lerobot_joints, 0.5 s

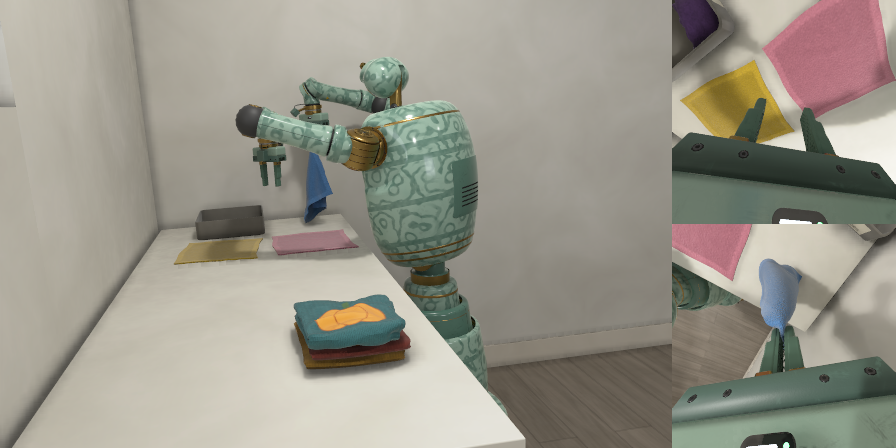R joints 123 25 -88 81 156 -133 20, 534 -132 1106, -1 -2 -100, 100 -5 -1, 4. L joints 125 37 -105 102 -105 105 -62, 500 172 1011, 0 1 -100, -100 0 0, 47. Torso joints 253. Base. Camera -823 1613 1282, 58 -79 -22, -81 -58 -6
{"right_j1.pos": 122.6, "right_j2.pos": 25.4, "right_j3.pos": -88.1, "right_j4.pos": 81.2, "right_j5.pos": 155.9, "right_j6.pos": -132.5, "right_j7.pos": 19.6, "right_grip.pos": 4, "left_j1.pos": 125.0, "left_j2.pos": 37.5, "left_j3.pos": -105.1, "left_j4.pos": 101.6, "left_j5.pos": -104.8, "left_j6.pos": 104.6, "left_j7.pos": -61.8, "left_grip.pos": 42, "t1.pos": 253.2, "forward.pos": 0.0, "left.pos": 0.0, "turn_left.pos": 0.0}

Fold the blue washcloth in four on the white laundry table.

{"right_j1.pos": 123.3, "right_j2.pos": 24.9, "right_j3.pos": -87.9, "right_j4.pos": 80.3, "right_j5.pos": 157.2, "right_j6.pos": -133.8, "right_j7.pos": 18.0, "right_grip.pos": 0, "left_j1.pos": 125.0, "left_j2.pos": 37.5, "left_j3.pos": -105.1, "left_j4.pos": 101.6, "left_j5.pos": -104.8, "left_j6.pos": 104.6, "left_j7.pos": -61.8, "left_grip.pos": 42, "t1.pos": 253.1, "forward.pos": 0.0, "left.pos": 0.1, "turn_left.pos": 0.0}
